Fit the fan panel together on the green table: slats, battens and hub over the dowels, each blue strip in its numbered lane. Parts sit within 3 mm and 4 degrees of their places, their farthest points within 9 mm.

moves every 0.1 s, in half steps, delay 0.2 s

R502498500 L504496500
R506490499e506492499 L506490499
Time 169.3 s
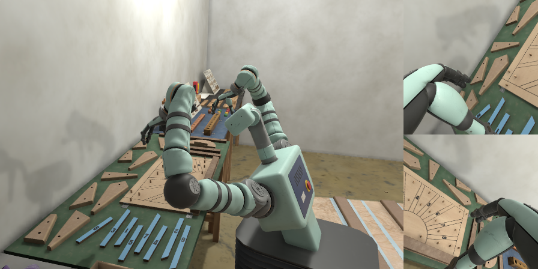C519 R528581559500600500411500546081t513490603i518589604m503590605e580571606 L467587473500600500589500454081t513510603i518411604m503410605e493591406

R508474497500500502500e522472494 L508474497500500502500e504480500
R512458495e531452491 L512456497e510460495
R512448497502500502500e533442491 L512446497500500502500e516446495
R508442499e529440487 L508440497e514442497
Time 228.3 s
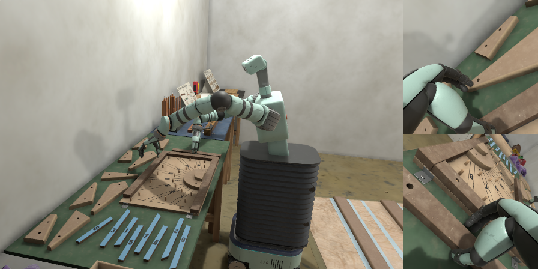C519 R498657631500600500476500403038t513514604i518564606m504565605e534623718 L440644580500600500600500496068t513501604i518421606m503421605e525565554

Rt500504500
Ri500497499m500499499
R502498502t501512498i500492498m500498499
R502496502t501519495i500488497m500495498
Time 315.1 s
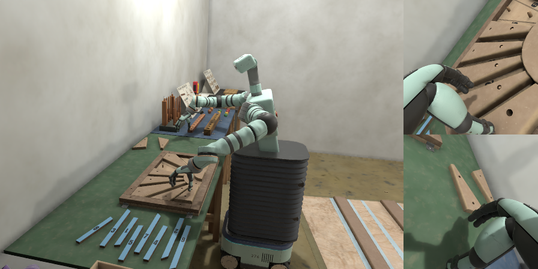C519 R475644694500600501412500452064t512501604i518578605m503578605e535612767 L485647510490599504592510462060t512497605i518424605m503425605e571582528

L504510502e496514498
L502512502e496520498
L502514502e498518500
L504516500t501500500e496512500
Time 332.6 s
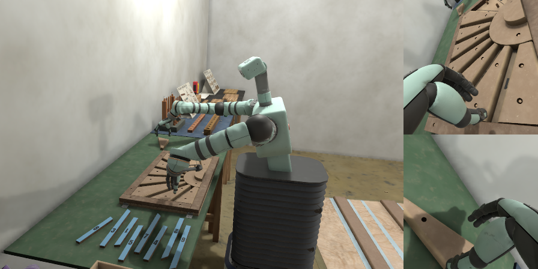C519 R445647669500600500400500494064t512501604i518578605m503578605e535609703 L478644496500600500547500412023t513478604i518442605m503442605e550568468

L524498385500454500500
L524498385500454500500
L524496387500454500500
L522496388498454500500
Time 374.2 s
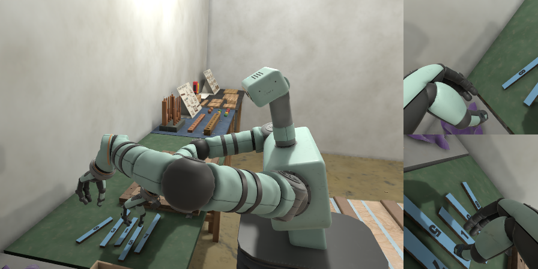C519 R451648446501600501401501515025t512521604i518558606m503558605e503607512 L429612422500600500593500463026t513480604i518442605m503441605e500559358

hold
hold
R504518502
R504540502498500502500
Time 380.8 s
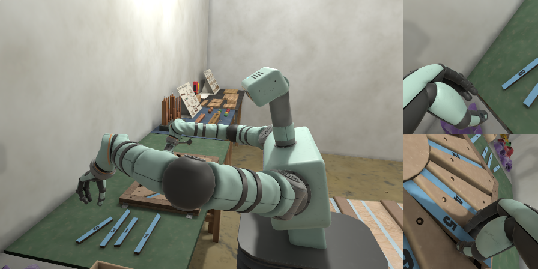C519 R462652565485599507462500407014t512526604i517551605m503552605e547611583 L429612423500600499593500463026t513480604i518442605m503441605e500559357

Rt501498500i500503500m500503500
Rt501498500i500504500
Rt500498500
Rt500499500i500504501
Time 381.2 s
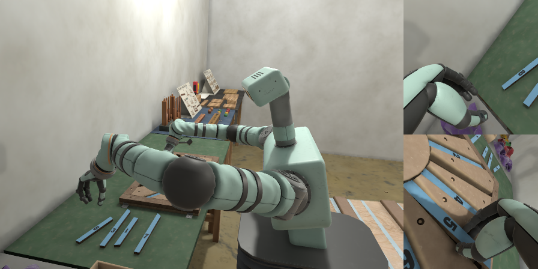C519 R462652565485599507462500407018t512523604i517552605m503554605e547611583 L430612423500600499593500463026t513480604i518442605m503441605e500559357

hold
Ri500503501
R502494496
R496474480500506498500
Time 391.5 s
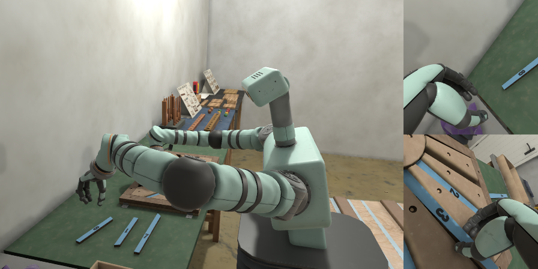C519 R457652529486599496533500405020t513523605i518555605m503557605e524614566 L429612423500600500593500463026t513480604i518442605m503441605e500559357

hold
hold
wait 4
R499478494500512498500 L512524517500496500500
R495458490502524496500t499499500i500505500m500501500 L521554534500492500500
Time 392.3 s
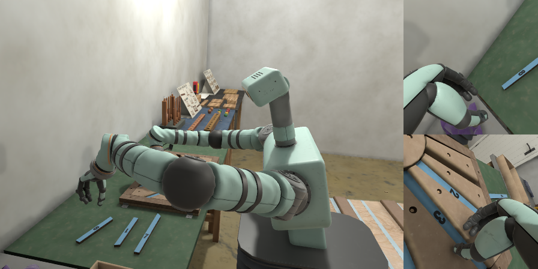C519 R457652529486599496533500405024t514521605i518557605m503558605e524614566 L429612423500600500593500463026t513480604i518442605m503441605e500559357

R489460487501538494500i499500500 L526576548500488500500
R486474481501552492500 L531590555500486500500
R486486479499556492500i499498500 L535594559502484500500
R486494481499556492500 L533590557502484500500
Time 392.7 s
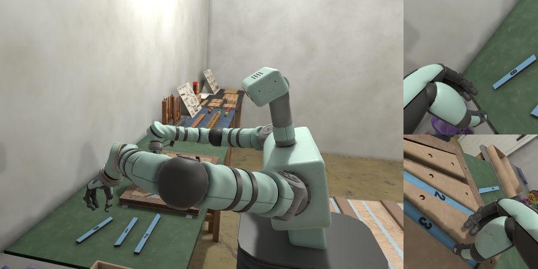C519 R456646528489599499516501401027t513520605i518561605m503558605e524611567 L433623429500600499595500468026t513480604i518442605m503441605e496561361

R484498481497556492500 L528578548502488500500
R484498481495554492500 L523558536500492502500e470524549
R488496483497546494500 L514530519500494502500
R493494487498536496500
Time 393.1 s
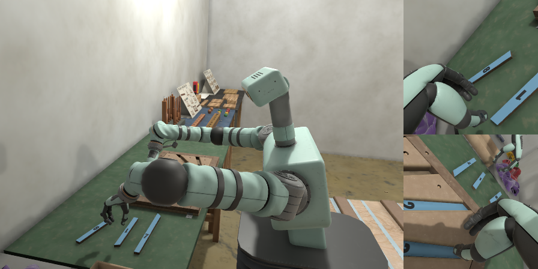C519 R452645523496600502472501404026t513520605i517559606m503558605e526610569 L440643441500600500598500479026t513480604i518442605m503441605e487568372

R497494492498520498500
L502496500
hold
hold
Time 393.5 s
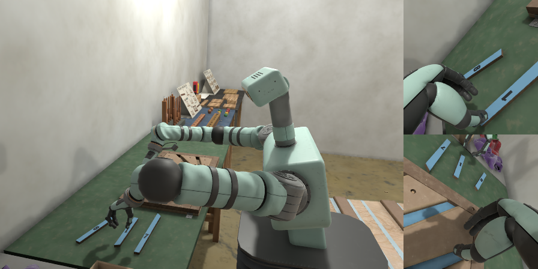C519 R450644521500600501447500415026t513520605i517559606m503558605e527609570 L441647444500600500598500481026t513480604i518442605m503441605e485569376

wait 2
L502496498
R504498498 L502496496
hold
R502496498
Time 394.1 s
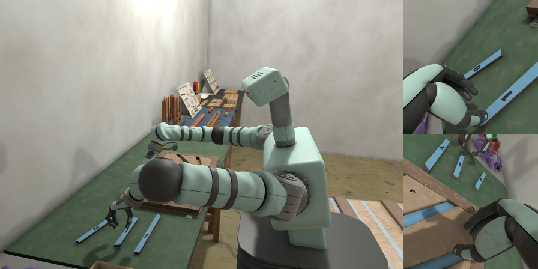C519 R450644521500600501447500415026t513520605i517559606m503558605e527609570 L441647444500600500598500481026t513480604i518442605m503441605e485569376

hold
hold
L502522500
L502544502
L502544502
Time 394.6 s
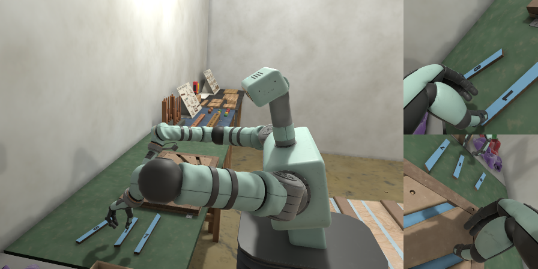C519 R450644520500600501447500415026t513520605i517559606m503558605e527609570 L441647444500600500598500481026t513480604i518442605m503441605e485569376

L502534500t500497500i500503500m500502500
L502524498t500495500i500506500m500504500
L502516498m500504500
L504508500t500496500i500505500m500504500
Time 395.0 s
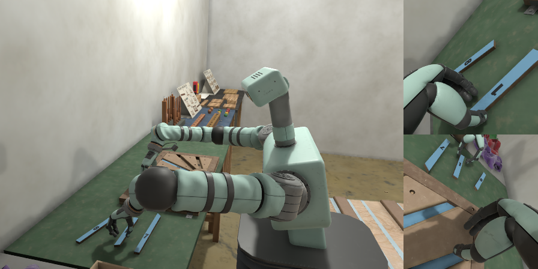C519 R450644520500600501447500415026t513520605i517559606m503558605e527609570 L441657444500600500598500481025t513480604i518442605m503441605e483575377

L502500500t500496500m500504500
Lt500496500m500504500
Lt500496499i500504499m500500499
Lt501491497i500507497m500501499
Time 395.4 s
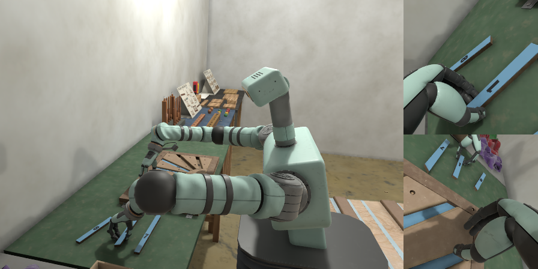C519 R450644520500600501447500415026t513520605i517559606m503558605e527609570 L441659444500600500598500481016t513475605i518447606m503447605e482576378

L502496500t501487496i500510497m500502499
L502484500i499509497
L502468500i499510497m500504499
L506448503500502500500t502488496
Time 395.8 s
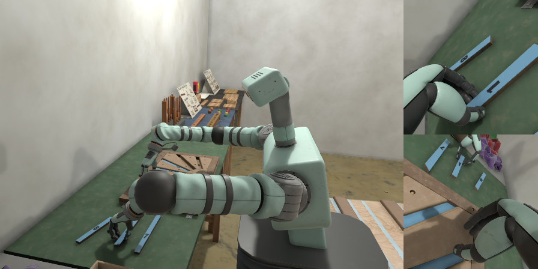C519 R450644520500600501447500415026t513520605i517559606m503558605e527610570 L441659444500600500598500481014t512474604i518449605m503447605e482576378

L513434513
L530434540496508500500e504454526
L548444566492512501500
L560466585492514501500
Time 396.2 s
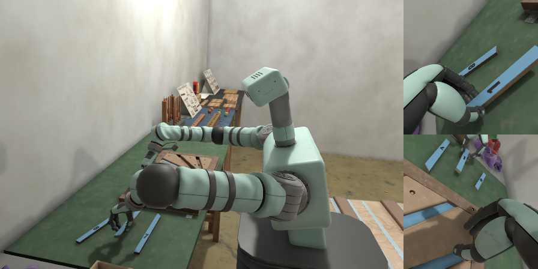C519 R450644520500600501447500415026t513520605i517559606m503558605e527609570 L442649445500600500598500480013t512474604i518449605m503448605e484571377

L564486593492516503500
L566496592492518503500
L566498590492518503500
L566496592492518503500e503494602
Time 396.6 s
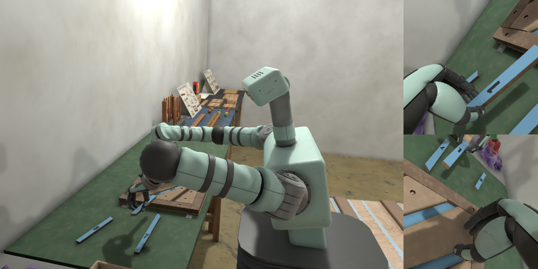C519 R450644520500600501447500415026t513520605i517559606m503558605e527609570 L454642463498600494595500470013t512474604i518449605m503448605e483563391

L566496592492516503500e511494601
L568500590492516505500e517500599
L564502587492516505500
L555510571494514503500
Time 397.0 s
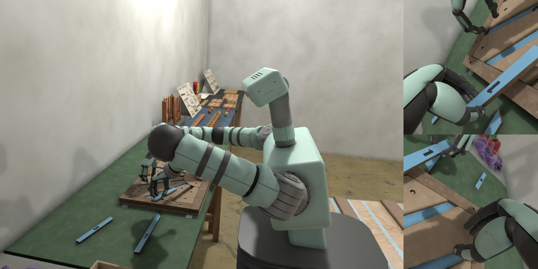C519 R450644520500600501447500415026t513520605i517559606m503558605e527610570 L468642483495599488591500457013t512474604i518449605m503448605e484561413

L541516551496510502500
L520510526500506502500
hold
hold
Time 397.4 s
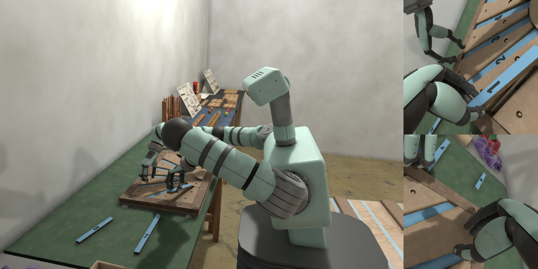C519 R450644521500600500448500415026t513520605i517559606m503558605e527609570 L480644500490598483586499449013t512474604i518449605m503448605e489563432

hold
hold
L502498498
hold
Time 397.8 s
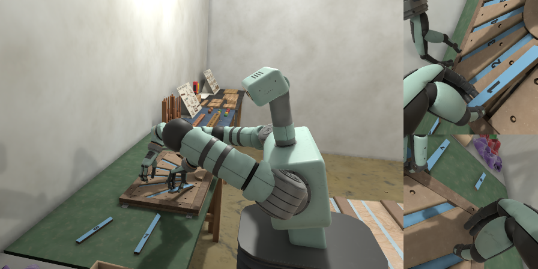C519 R450644520500600501448500415026t513520605i517559606m503558605e527609570 L481645500490598484585500448013t512474604i518449605m503448605e489564432

hold
L502498496
hold
hold
hold
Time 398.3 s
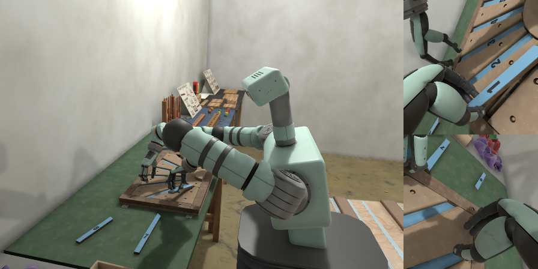C519 R450644520500600500447500415026t513520605i517559606m503558605e527609570 L481645500490598484585500448013t512474604i518449605m503448605e489564432

L500496498504498500500
L500496498508494497500
L502502498
L504508500
L504510502
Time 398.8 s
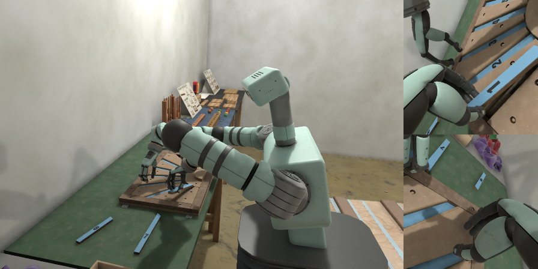C519 R450644521500600500447500415026t513520605i517559606m503558605e527609570 L480645500491599486586501450013t512474604i518449605m503448605e488564431

L504514504502500500500
L504518504
L506518503
L507512505
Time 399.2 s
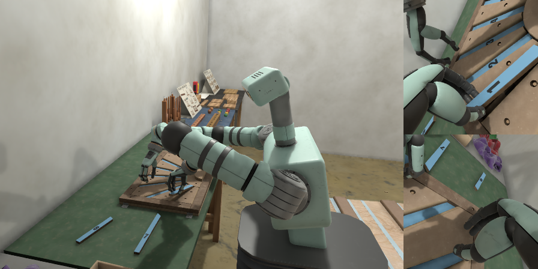C519 R450644521500600500447500415026t513520605i517559606m503558605e527609570 L481648501492599487587501450013t512474604i518449605m503448605e488566433

L507506505
L504502502
hold
hold
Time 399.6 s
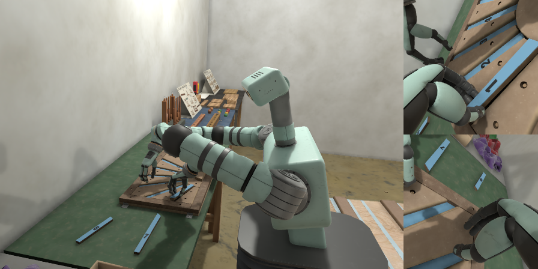C519 R450644520500600500447500415026t513520605i517559606m503558605e527609570 L482652503492599487587501450013t512474604i518449605m503448605e488569435

L495496486496500502500
L487492471492500505500
L481490462492500505500
L478488458494500505500
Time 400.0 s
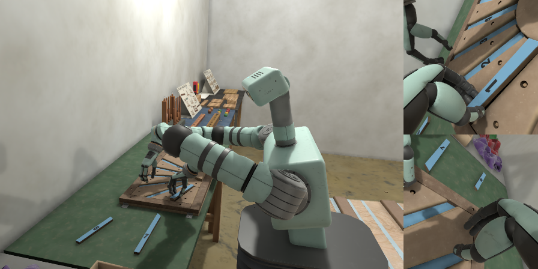C519 R450644520500600500447500415026t513520605i517559606m503558605e527609570 L481652502491599486587501450013t512474604i518449605m503448605e488569434

L480490460
L483494465496500502500
L488498481
L498498496
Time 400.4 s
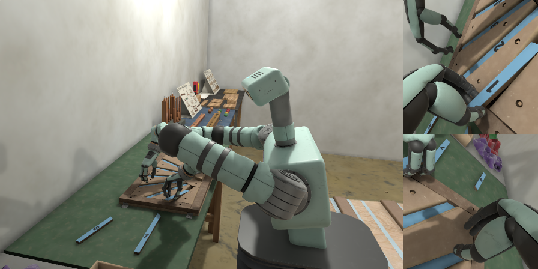C519 R450644520500600500447500415026t513520605i517559606m503558605e527609570 L476650492488598482587502450013t513474604i518449605m503448605e486566427

L509500511502500498500
L518500524504500498500
L523500532506500497500
L523500532506500497500
